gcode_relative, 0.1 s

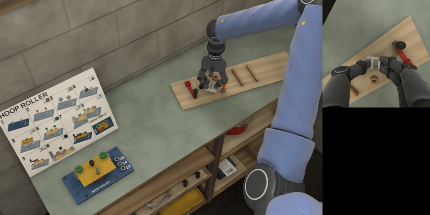R 137 -950 68, 0 0 -100, 94 -34 0, 19, tips 0 -23 176, 15 17 178, -15 18 178. Base. Camera 376 228 1407, 0 -62 -79, -100 2 -2

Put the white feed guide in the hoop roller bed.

G91 G1 X8.8 Y7.5 Z23.6 A0.0 B0.0 C1.8 S3.6
